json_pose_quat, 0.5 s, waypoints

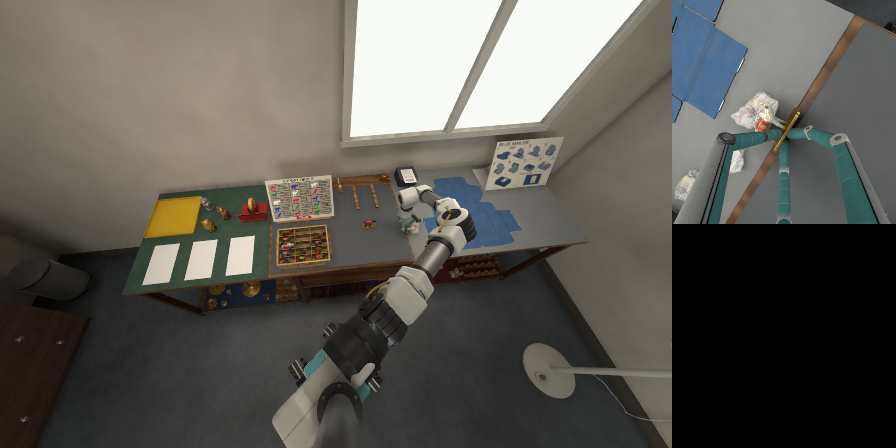R 247 -807 29, -12 -18 -98, 58 78 -22, 8, tips 0 -10 200, 9 6 199, -9 6 200. Base. Head -44 58. Camera 39 -62 1141, 38 -36 -85, -69 -72 0
{"arm": {"position": [0.247, -0.807, 0.029], "rotation": [0.031, -0.312, -0.944, 0.104], "gripper": 0.008, "thumb": [0.000, -0.010, 0.200], "index": [0.009, 0.006, 0.199], "middle": [-0.009, 0.006, 0.200]}, "base": [0.000, 0.000, 0.000], "head": [-0.765, 1.013]}

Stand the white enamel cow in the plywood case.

{"arm": {"position": [0.248, -0.807, 0.029], "gripper": 0.005, "thumb": [0.000, 0.007, 0.195], "index": [0.010, 0.001, 0.200], "middle": [-0.009, 0.001, 0.199]}, "head": [-0.763, 1.013]}
